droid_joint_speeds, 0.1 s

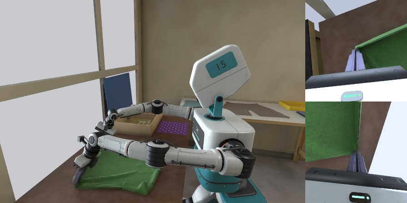R joints 99 17 -112 42 -80 59 -57, 751 -220 31, 45 1 -89, 88 -13 45, 3. L joints 97 4 -107 36 -89 63 -164, 748 105 36, 47 0 -88, -29 -94 -16, 3. Torso joints 202. Base. Camera 371 782 631, 1 -96 -27, -100 -1 0

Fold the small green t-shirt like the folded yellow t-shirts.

[0.00, 0.00, 0.00, 0.00, 0.00, 0.00, 0.00, 0.80, 0.00, 0.00, 0.00, 0.00, 0.00, 0.00, 0.00, 0.96, 0.000, 0.000, 0.000, 0.00]
